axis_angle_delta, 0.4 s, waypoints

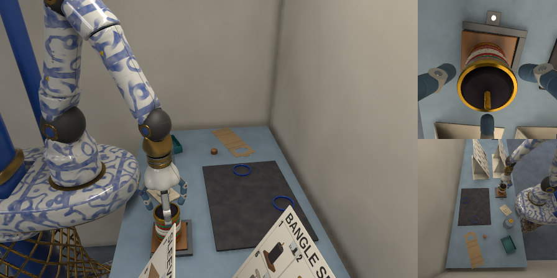R 325 -148 116, 1 -1 -100, 93 -38 2, 79, tips 0 -47 147, 41 24 146, -41 24 147. Base. Camera 395 -754 673, 7 86 -50, 100 -9 -2

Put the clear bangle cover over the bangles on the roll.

position: -0.3 3.0 5.5; rotation: 0.66 0.75 -0.06 0.4; gripper: 8.7; thumb: 0.0 -0.4 0.0; index: 0.4 0.3 0.0; middle: -0.4 0.3 0.0
base: 0.0 0.0 0.0
